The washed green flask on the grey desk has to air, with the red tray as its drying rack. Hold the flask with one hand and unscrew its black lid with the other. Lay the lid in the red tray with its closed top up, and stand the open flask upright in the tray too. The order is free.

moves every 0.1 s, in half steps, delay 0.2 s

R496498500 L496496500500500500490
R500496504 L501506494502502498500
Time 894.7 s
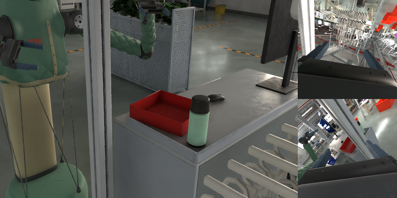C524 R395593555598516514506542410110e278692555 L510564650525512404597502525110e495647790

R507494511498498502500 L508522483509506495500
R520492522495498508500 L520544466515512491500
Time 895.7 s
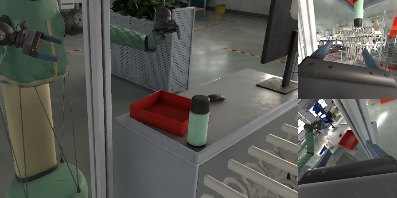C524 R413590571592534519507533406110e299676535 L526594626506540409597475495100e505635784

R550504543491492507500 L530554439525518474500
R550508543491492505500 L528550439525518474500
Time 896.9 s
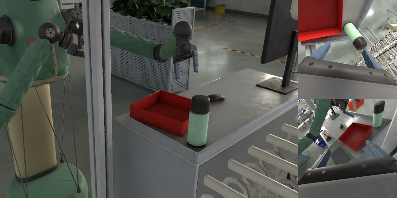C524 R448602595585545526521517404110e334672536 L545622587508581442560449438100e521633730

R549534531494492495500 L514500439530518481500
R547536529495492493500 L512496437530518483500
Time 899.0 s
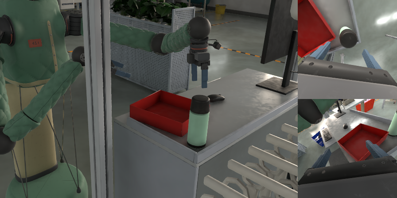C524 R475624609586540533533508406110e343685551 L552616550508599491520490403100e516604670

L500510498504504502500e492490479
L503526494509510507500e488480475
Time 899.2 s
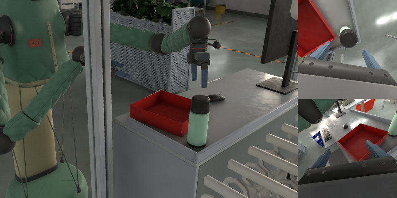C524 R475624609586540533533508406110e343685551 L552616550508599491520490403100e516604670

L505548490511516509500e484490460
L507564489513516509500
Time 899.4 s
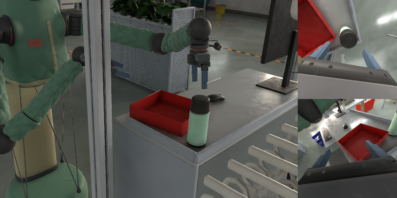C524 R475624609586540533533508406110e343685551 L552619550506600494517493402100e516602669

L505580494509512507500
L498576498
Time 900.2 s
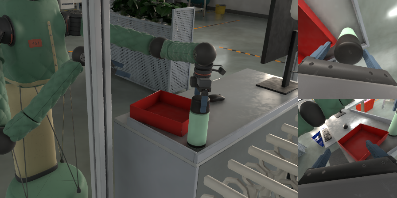C524 R475623610586540533533508406110e343685551 L554639548500600500509500400100e514608667

L498496502500500500460
L498496502500500500460
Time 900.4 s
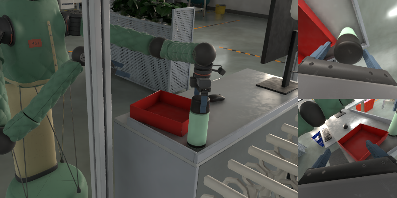C524 R475624609586540533533508406110e343685551 L554640548500600500509500400100e514608667

L496496500500500500460
L496496500500500500490
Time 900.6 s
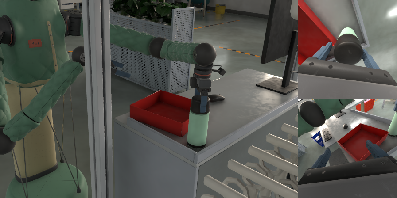C524 R475624609586540533533508406110e344685551 L554639548500600500509500400077e514608667

L496496500500500500490
L496496500500500500490
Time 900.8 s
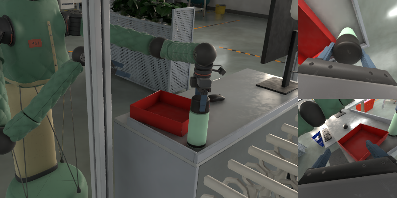C524 R475624609586540533533508406110e344685551 L554640548500600500509500400077e514608666

hold
L496496502
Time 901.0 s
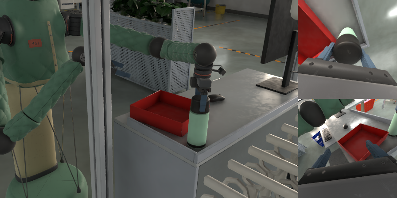C524 R475624609586540533533508406110e344685551 L554640548500600501509501400077e514608666

hold
hold
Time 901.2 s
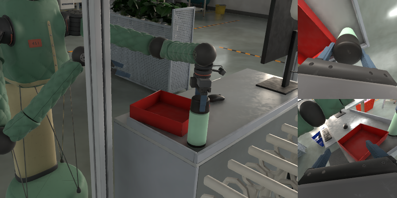C524 R475624609586540533533508406110e344685551 L554640548500600501509500400077e514608666

hold
hold
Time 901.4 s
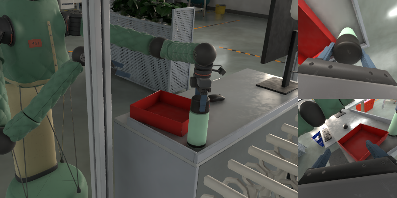C524 R475624609586540533533508406110e344685551 L554639548500600500509500400077e514608667

R500500502 L496484502
R504504504500500498500 L493466505
R509510507 L491438511500502500500
R515514510498498496500 L488412517498506500500
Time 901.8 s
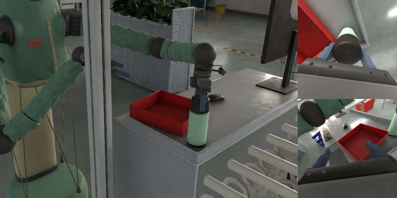C524 R476624610586539533533508406110e344685552 L554638548500600501509500400077e514607667

R519518512499498494500 L483398526498510500500e509438507
R519520510499498494500 L478402538500514500500e515418526
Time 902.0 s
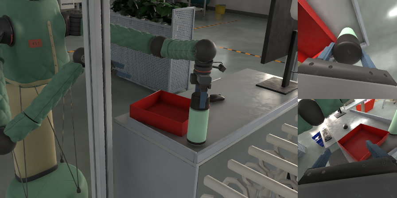C524 R477626610586539534533507406110e344686553 L553632550500600501508501400077e515603668

R519522510500496496500 L474416554500520500500e522418544
R519520510498496496500 L471440565500526500500e521444554
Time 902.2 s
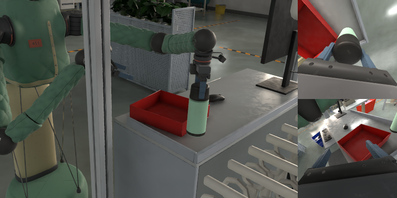C524 R480628611586537534534506406110e344688555 L552622553500600500504500400077e518595673

R521524512498498496500 L470468577500532500500e523458573
R521524510500498496500 L466488581500536500500e520484576
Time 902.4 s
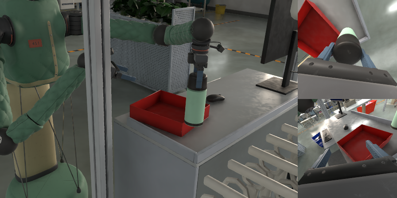C524 R482630612586536536536506407110e344689556 L549614559500600500495500400077e521588681

R521520510501498494500 L460492592500538500500e520500580
R519526510498498496500 L454500598502536500500e518516584
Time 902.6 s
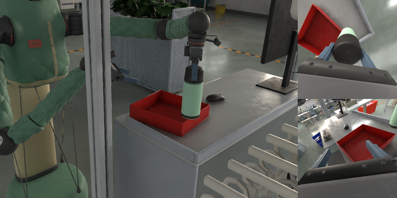C524 R485633614587535536537504407110e344690558 L546612567500600500483500401077e524585691

R519518510499498494500e500506516 L452496600502534500500e513512586
R517520510501498494500 L445496603500534500500
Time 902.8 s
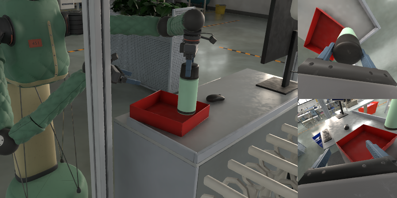C524 R487636615587533537538504407110e344692559 L542613577500600500470500405077e526586702

R517528510500498496500 L443504607500532500500
R519520508499498494500 L445498605500528500500
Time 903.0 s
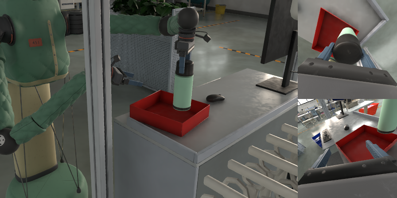C524 R490639616587532537539503408110e344693561 L537612587500600500459500409077e527587712

R519524508501498494500 L445500603502526500500
R517524508501498494500 L443502603502526500500
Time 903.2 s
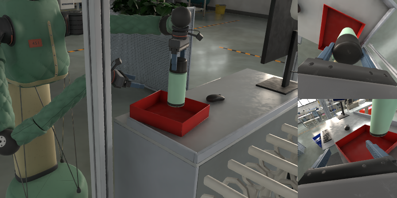C524 R492641617587530538539502408110e344694562 L531613598500600499448500414077e528588723

R517520508500498496500 L444500599502524500500
R515518508498498496500 L449500589500520500500e490504579
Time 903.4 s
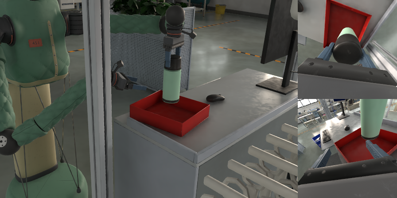C524 R494644618588528539540501408110e344695564 L526613609501600500441500420077e527589734

R512512505 L461500568500516500500
R506508503500500498500 L473498546500512502500
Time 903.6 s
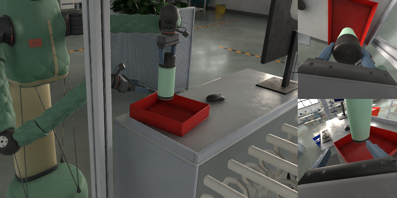C524 R496646618588527539541501409110e344695565 L521614619501600500434500425077e526589743

R502502502 L486496519
R498500500 L493496505
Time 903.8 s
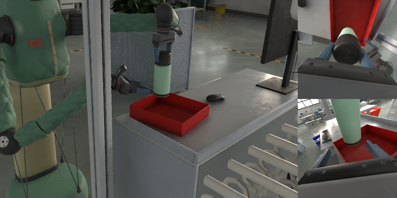C524 R498648619588527540541500409110e345696565 L517614626500600500430500429077e525589748

hold
R496496500
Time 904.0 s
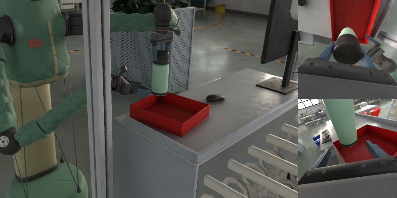C524 R498649619588526540541500409110e344696566 L516614627500600500429500429077e525590749

L496494502
R502498504 L496504502
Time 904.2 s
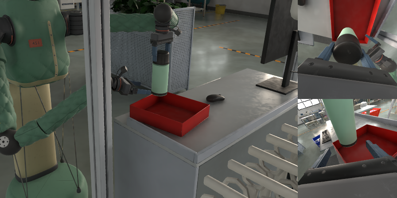C524 R498649619588526540541500409110e344696566 L516615627500600500429500429077e525590749

R509500507 L496522502
R523506512 L498548500
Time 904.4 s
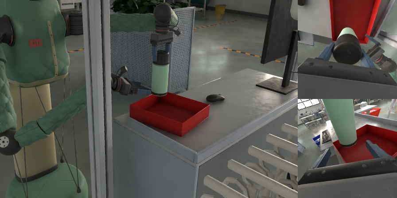C524 R498649619588526540541500409110e345696566 L516615628500600500429500429077e525590749

R538512518 L498576500
R554518526 L496586500
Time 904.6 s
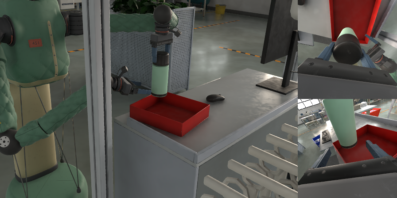C524 R500649620588526540541500409110e347696567 L516618628500600500429500429077e525592750

R567518533 L496576500
R565516531 L496550500e500514500
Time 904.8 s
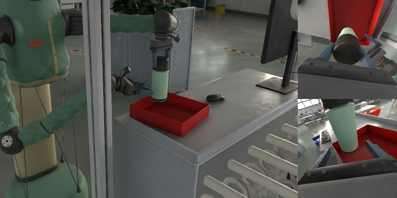C524 R505651622588526540541500409110e351696570 L516628627500600500429500429077e525596751

R557514528 L496530502500502500500e500506498
R540510520 L496508500e501508494
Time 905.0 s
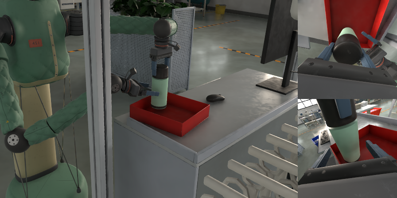C524 R513653625588526540541500409110e357696573 L516636627500600500429500429077e525597752

R525502515500500498500 L494498499
R511500507
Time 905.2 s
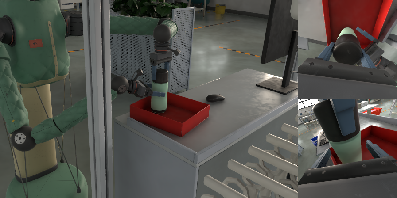C524 R519655628588526540541500409110e361695576 L516639627500600500429499430077e524597752

R504500502 L496498500500500500500
hold
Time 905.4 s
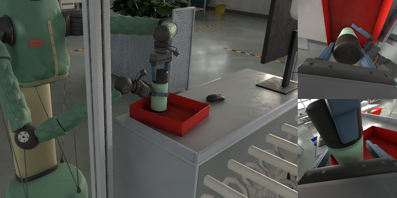C524 R521656629588526540541500409110e362695577 L516639627500600500428500430077e524598752

hold
R498496502500500500460
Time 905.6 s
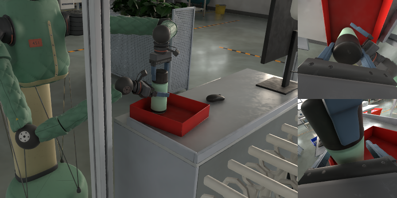C524 R521656629588526540541500409110e363695577 L516639627500600500428500430077e525598752

R498496502500500500460
R496496502500500500460
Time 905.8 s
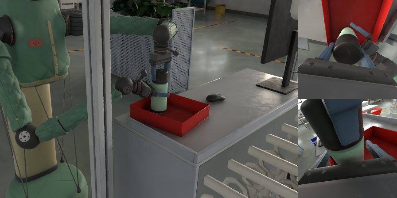C524 R521656629588526540541500409110e363695577 L516639627500600500428500430077e524598752

R496496500500500500460
R496496502500500500490 L498498500
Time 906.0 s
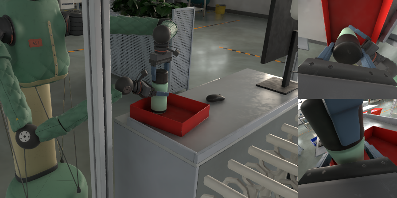C524 R522656629588526540541500409077e363695577 L516639627500600500428500430077e525598752

R496496502500500500490
R496496502500500500490
hold
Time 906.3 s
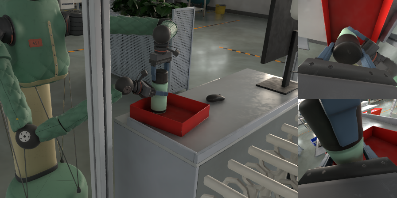C524 R522656629588526540541500409078e363695577 L516639628500600500428500430077e524598752

hold
hold
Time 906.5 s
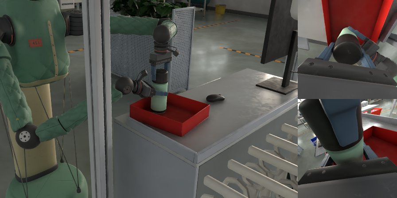C524 R522656629588526540541500409077e363695577 L516639628500600500428500430077e525598752

hold
L498498500500472500500
L498496500500442500500
L498496498498408500500
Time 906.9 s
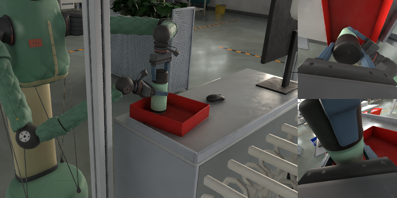C524 R522656629588526540541500409078e363694576 L516639628500600500429500429077e525598752

L498496498498386498500
L498496500498378498500e501502494
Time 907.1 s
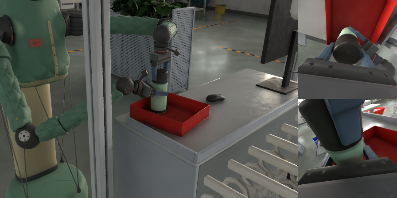C524 R521656630586526543545500411077e363693574 L516639628499600501446500416077e524598751

L498496500498380498500
L498496500498382498500
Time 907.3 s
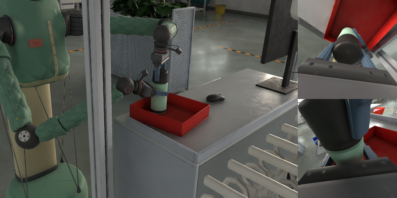C524 R522656629587526541542500409077e363694576 L516638627500600501485501401077e525598751

L498496500500386498500e501506494
L498496500500386498500
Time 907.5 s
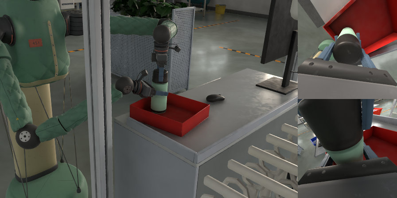C524 R522656630588526540541500409077e363695577 L516638628500600500528501404077e524598751

L498496500498388498500e501502494
L498496502500388498500
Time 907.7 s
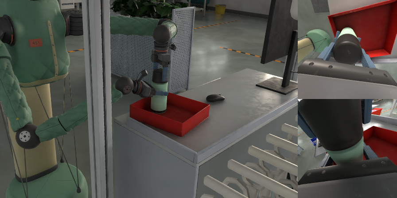C524 R522656630588526540541500409077e362694577 L516638627499600501565501424077e524598751

L498496502500388498500
L498496500500384498500e501504494
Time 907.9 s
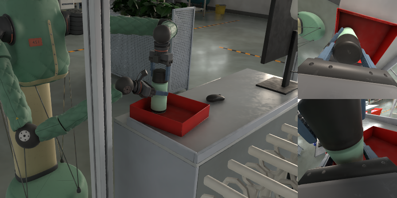C524 R522656630588526540541499409077e363695577 L516638627499600500589501455077e525598751

L498496502500384498500
L498496502500386498500
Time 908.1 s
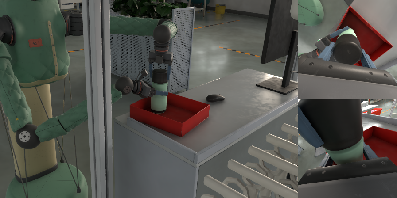C524 R521656630588526540541499409077e363694577 L516638627499600500600501495077e524599751

L496496502500386498500e501502492
Re511500495 L496496502500386498500
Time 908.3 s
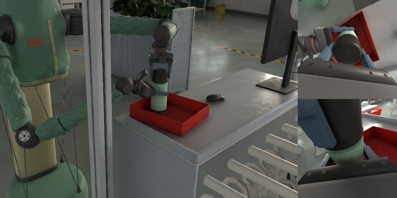C524 R522656630588526540541499409077e362694577 L516638627499600500594501535077e524599752

L496496502500386498500e502500496
Re510500497 L496496502502384498500
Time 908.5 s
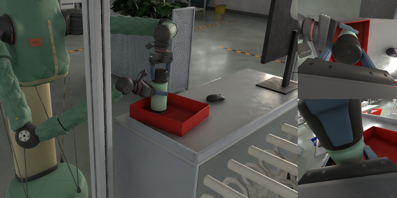C524 R521656630588526540541499409077e362694577 L516638627499600500572501570077e524599752

L498496500502388500500
L496496500500388500500
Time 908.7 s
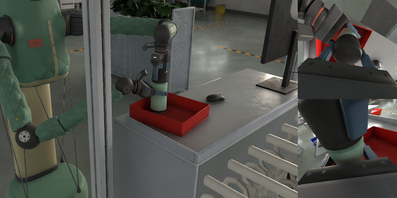C524 R521656630588526540541499409077e363695576 L516638627500600500536501593077e525598752

L496496502500386500500
L496496502500384500500
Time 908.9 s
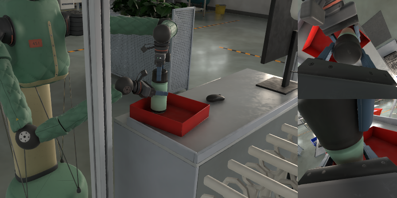C524 R521656629588526540541500409077e363695576 L516638627500600500497500600077e524598752

L496496500502386500500
L496496500502394500500
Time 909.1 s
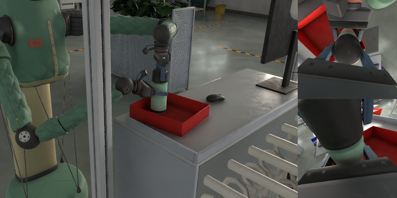C524 R521656630588526540541500409077e363695576 L516638627500600500457500590077e524598752

L496498500500408500518
L496498500500446500500
